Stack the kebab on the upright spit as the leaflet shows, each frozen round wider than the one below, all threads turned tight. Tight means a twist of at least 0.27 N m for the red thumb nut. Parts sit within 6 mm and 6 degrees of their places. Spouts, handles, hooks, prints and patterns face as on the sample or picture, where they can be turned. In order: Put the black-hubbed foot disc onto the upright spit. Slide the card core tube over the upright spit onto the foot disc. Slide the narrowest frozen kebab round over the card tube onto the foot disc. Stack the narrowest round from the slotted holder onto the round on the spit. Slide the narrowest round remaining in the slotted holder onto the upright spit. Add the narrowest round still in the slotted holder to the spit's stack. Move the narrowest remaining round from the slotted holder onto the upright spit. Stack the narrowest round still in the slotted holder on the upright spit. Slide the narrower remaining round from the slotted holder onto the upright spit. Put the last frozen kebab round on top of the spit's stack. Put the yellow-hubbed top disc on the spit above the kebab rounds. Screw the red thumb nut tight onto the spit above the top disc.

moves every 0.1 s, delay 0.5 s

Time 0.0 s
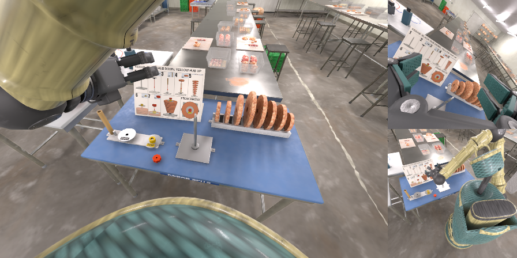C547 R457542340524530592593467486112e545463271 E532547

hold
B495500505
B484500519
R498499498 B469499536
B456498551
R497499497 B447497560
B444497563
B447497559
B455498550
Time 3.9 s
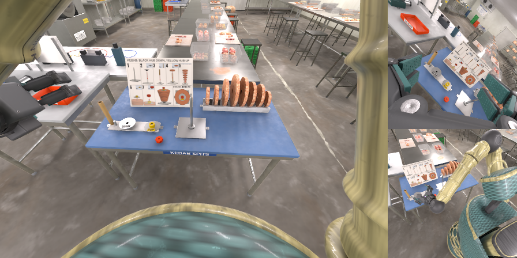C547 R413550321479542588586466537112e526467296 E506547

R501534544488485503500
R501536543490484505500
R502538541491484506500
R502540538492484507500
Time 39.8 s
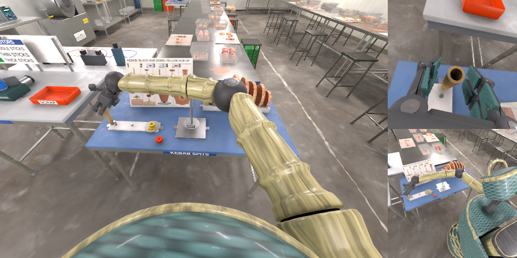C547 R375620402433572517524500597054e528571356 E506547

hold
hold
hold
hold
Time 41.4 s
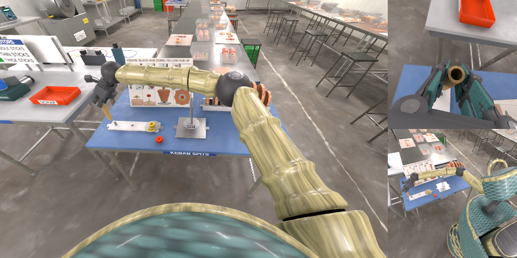C547 R377609401433573517525499597022e531565356 E506547

R548476498499501500500
R549477498499501500500
R549480497499501501500
R550482497500502501500
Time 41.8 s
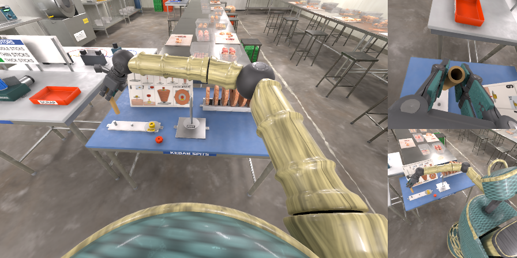C547 R394597401433572518526501597022e548558357 E506547

R551482497500502500500
R551482496500503500500
R551483496500504500500
R551484496500505500500e545496483
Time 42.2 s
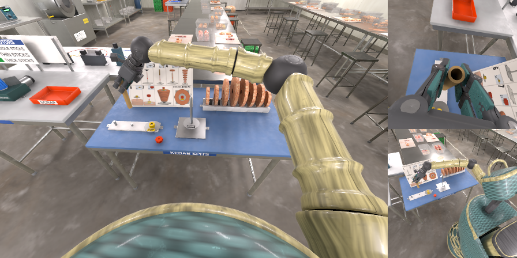C547 R415587400433572518527502596022e568553355 E506547

R551483496500506500500e544495481
R551484497500507500500
R551483497500508499500
R551483496500510499500
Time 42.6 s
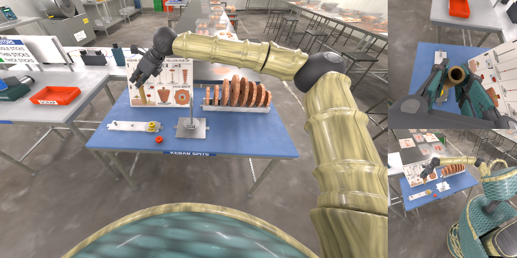C547 R437579399433571521531501595022e589549350 E506547

R550482496500511499500
R549483497499513498500
R546484498499514498500e528487475
R534489499499512498500
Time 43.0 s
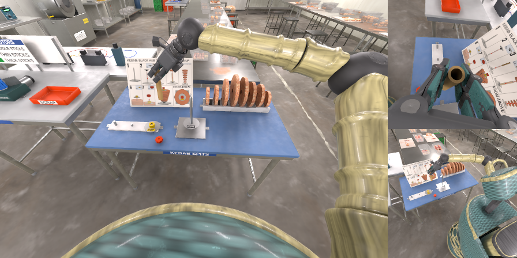C547 R459572397434570527539501592022e609546342 E506547

R522495500499509498500
R510499501
hold
R500500500
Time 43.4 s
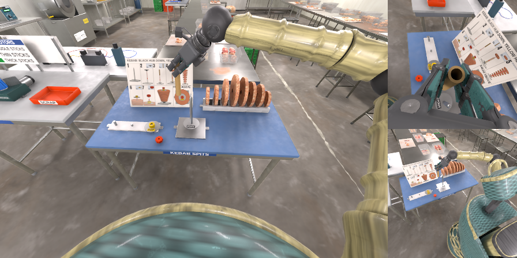C547 R480565396441571538554501584022e625539330 E506547

hold
R499501499
R500509499501500500500
R500517500
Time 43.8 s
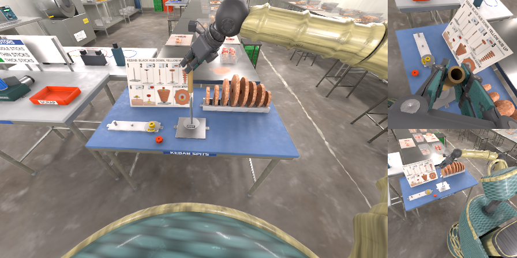C547 R491561395448573544565500576022e632536324 E506547

R500521500
R500523500
R500528500
R500536500e505519503
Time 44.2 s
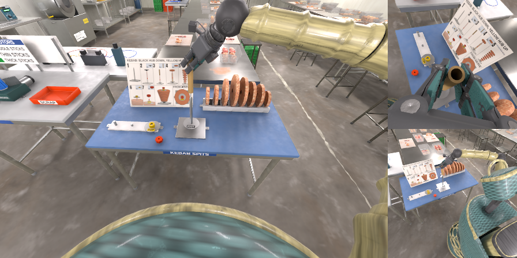C547 R491562395448573544565500576022e631536324 E506547

R500543500e504522504
R500546501e504523504
R500547500e503523504
R500547499e502524504
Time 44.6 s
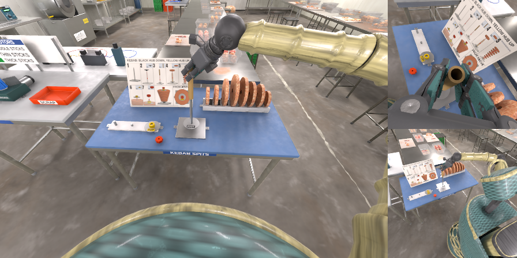C547 R492572395448572545565500576022e633540324 E506547

R501545499
R500541500
R500531500
R500519500
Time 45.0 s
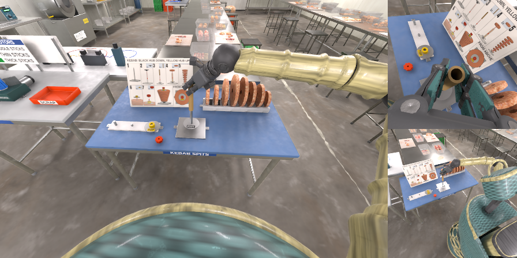C547 R492590396447572545565500576022e634548326 E506547

R500508499
R500502499
R500501500500500500500
hold
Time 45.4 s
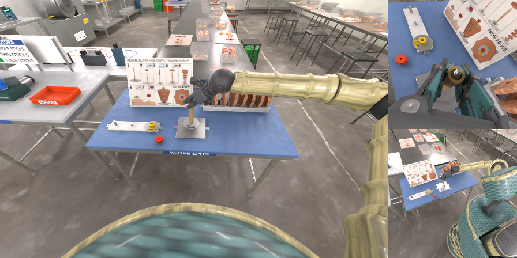C547 R492609396447572545564500576022e634558328 E506547

R500500500
hold
hold
hold
hold
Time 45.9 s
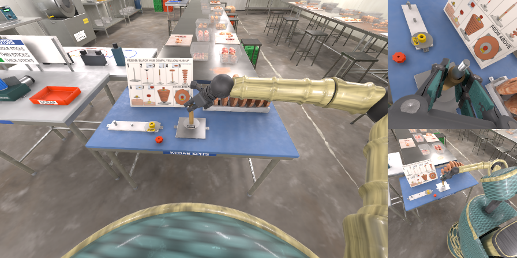C547 R492612395447572545565500576022e635560328 E506547

hold
hold
hold
R500500500500500500511
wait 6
R503495496
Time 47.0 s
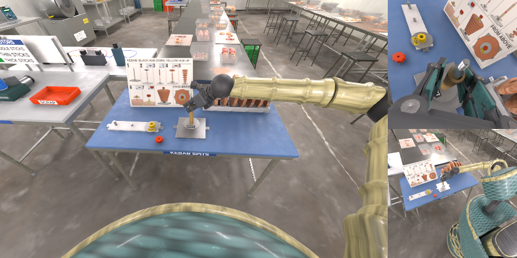C547 R492612395447572545565500576033e635560328 E506547

R509487491
R517481487500501500500
R524479485
R532482489499504502500
R541487495499509504500e532504468
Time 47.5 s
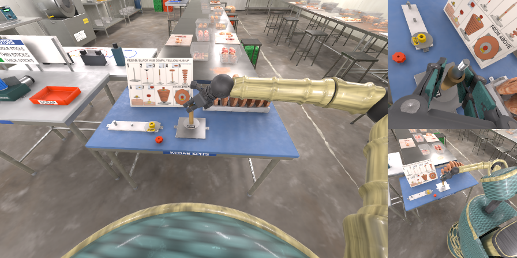C547 R492612395447572545565500576033e635560328 E506547

R548493502499512504500
R552496508498514503500
R552497512498514501500
R552497515498514500500e520503473
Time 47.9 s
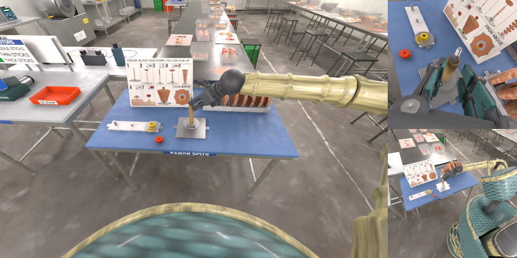C547 R501604390448572546566500575033e641556322 E506547

R552497517497513499500e517503476
R552498518497512499500
R551498519497512498500
R551498519497512497500
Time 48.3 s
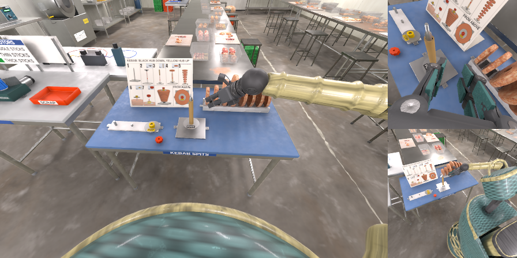C547 R522601392453570554578505562033e654558307 E506547

R551499520497512497500
R551500520497512498500e507502488
R550501520497512498500e505502491
R551502521496512497500e503500494
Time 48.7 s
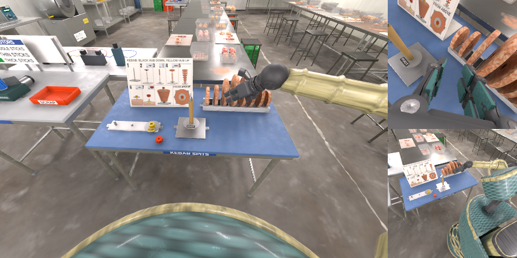C547 R544600399464573559589507546033e662558296 E506547

R549503521496511496500e501500498
R549505521495512496500
R549508522495512497500
R548511522494512497500
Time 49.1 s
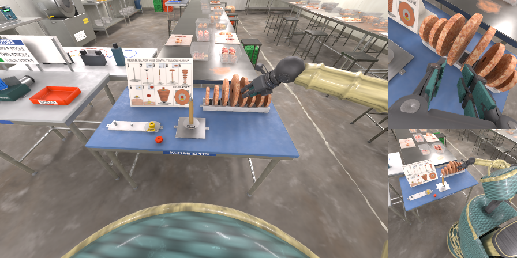C547 R567600408477576560595506529033e666558290 E506547

R543516522493511497500
R538521522493510497500
R528524519494507498500
R516522515496504499500e493508514
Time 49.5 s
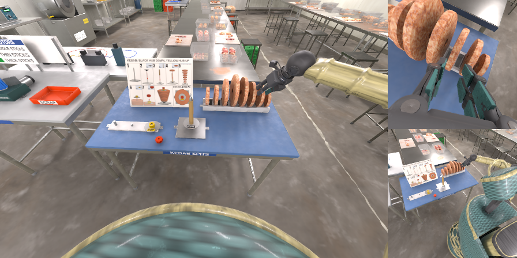C547 R589602417491581557599503512033e667558288 E506547

R506514509
R501506504
hold
R498499500
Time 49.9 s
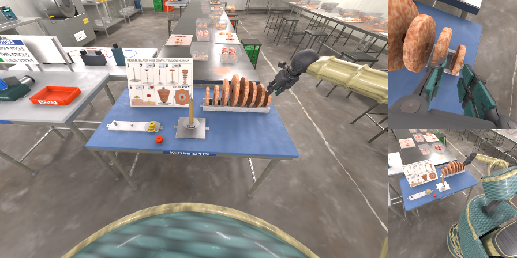C547 R607610427501587549600500496033e665558292 E506547

hold
hold
hold
R498499499
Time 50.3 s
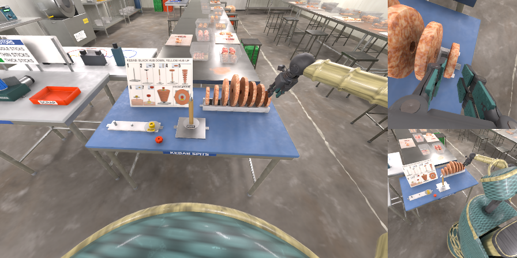C547 R610615430503588547600500494033e663560296 E506547

hold
R499499500
hold
hold
R498505504
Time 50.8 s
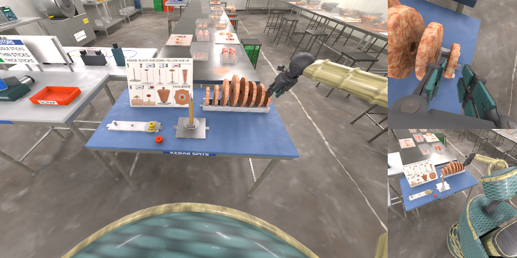C547 R610615430503588547600500494033e663560296 E506547

R498510509
R498515511
R500517510
R500515507
R500512506
R500506504
